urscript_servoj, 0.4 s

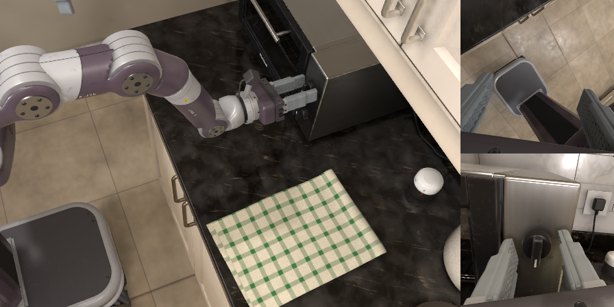R joints 0 74 10 71 0 -66 164, 743 -192 1102, 100 0 0, 0 -96 27, 46. L joints -4 5 -1 131 35 47 120, 345 74 1257, 4 -42 -91, -65 -70 30, 94. Torso joints 886. Camera 286 -777 2013, 23 46 -86, 92 -38 4
servoj([0.0064, 1.2939, 0.1749, 1.2435, -0.0056, -1.1463, 2.8660]) # right
rq_move(130) # right
servoj([-0.0742, 0.0808, -0.0233, 2.2850, 0.6092, 0.8182, 2.0892]) # left
rq_move(0) # left
set_torso([0.886])

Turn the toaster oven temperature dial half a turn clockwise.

servoj([0.0108, 1.1922, 0.2589, 1.3954, -0.0190, -1.2785, 2.8696]) # right
rq_move(0) # right
servoj([-0.0744, 0.0791, -0.0233, 2.2866, 0.6093, 0.8178, 2.0893]) # left
